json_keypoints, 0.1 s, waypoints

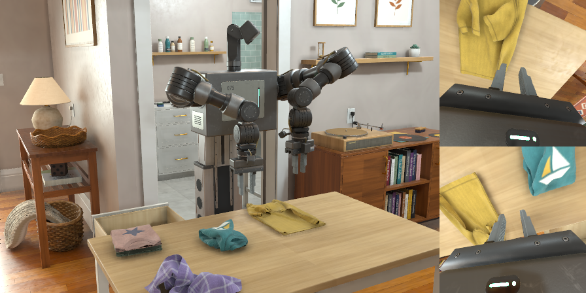R 491 -198 948, 0 0 -100, -12 -99 0, 31. L 434 77 975, 0 0 -100, -8 100 0, 28. Base. Camera 1854 -1007 1445, -87 45 -21, 46 89 -1
{"right": {"points": [490.7, -197.9, 1068.0, 494.2, -172.4, 948.1, 488.0, -223.2, 948.0]}, "left": {"points": [434.1, 76.7, 1094.7, 432.0, 100.5, 974.7, 436.0, 52.8, 974.8]}, "base": [0.0, 0.0, 0.000]}

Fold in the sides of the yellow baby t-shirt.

{"right": {"points": [532.6, -151.1, 1042.2, 539.7, -125.4, 922.4, 537.5, -176.4, 922.2]}, "left": {"points": [416.2, 20.4, 1057.7, 413.7, 47.9, 937.7, 418.5, -7.1, 937.8]}, "base": [-0.2, 0.0, 0.000]}
